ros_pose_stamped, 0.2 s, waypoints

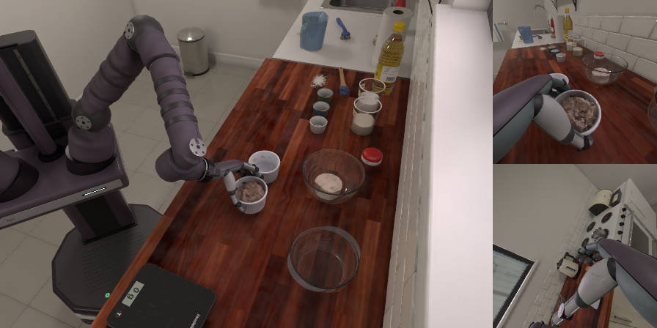R 437 -23 392, 39 92 -5, 90 -40 -18, 114, tips 15 -24 137, 21 109 141, 4 109 141, -13 110 136, -28 111 118. L 511 548 72, 46 35 -82, 58 -81 -3, 86, tips 15 4 141, 21 -97 141, 4 -98 141, -13 -94 136, -28 -95 120. Camera 1065 332 837, -64 24 -73, 40 91 -5
right_pose: {position: {x: 0.4366, y: -0.0233, z: 0.3918}, orientation: {x: -0.639, y: -0.342, z: -0.538, w: 0.429}}
right_gripper: {position: 0.1142}
right_thumb: {thumb_x: 0.0151, thumb_y: -0.0244, thumb_z: 0.1374}
right_index: {index_x: 0.0211, index_y: 0.1092, index_z: 0.1406}
right_middle: {middle_x: 0.0039, middle_y: 0.1095, middle_z: 0.1405}
right_ring: {ring_x: -0.0126, ring_y: 0.1100, ring_z: 0.1359}
right_little: {little_x: -0.0281, little_y: 0.1111, little_z: 0.1182}
left_pose: {position: {x: 0.5107, y: 0.5476, z: 0.0722}, orientation: {x: -0.909, y: -0.287, z: -0.284, w: 0.104}}
left_gripper: {position: 0.0864}
left_thumb: {thumb_x: 0.0154, thumb_y: 0.0042, thumb_z: 0.1407}
left_index: {index_x: 0.0209, index_y: -0.0967, index_z: 0.1408}
left_middle: {middle_x: 0.0039, middle_y: -0.0977, middle_z: 0.1408}
left_ring: {ring_x: -0.0126, ring_y: -0.0945, ring_z: 0.1358}
left_little: {little_x: -0.0276, little_y: -0.0953, little_z: 0.1204}

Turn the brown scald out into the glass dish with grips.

right_pose: {position: {x: 0.4366, y: -0.0234, z: 0.3918}, orientation: {x: -0.639, y: -0.342, z: -0.539, w: 0.429}}
left_pose: {position: {x: 0.5300, y: 0.5644, z: 0.1064}, orientation: {x: -0.939, y: -0.196, z: -0.258, w: 0.120}}
left_gripper: {position: 0.0713}
left_thumb: {thumb_x: 0.0154, thumb_y: -0.0204, thumb_z: 0.1420}
left_index: {index_x: 0.0200, index_y: -0.0761, index_z: 0.1400}
left_middle: {middle_x: 0.0045, middle_y: -0.0852, middle_z: 0.1397}
left_ring: {ring_x: -0.0120, ring_y: -0.0886, ring_z: 0.1356}
left_little: {little_x: -0.0275, little_y: -0.0955, little_z: 0.1203}
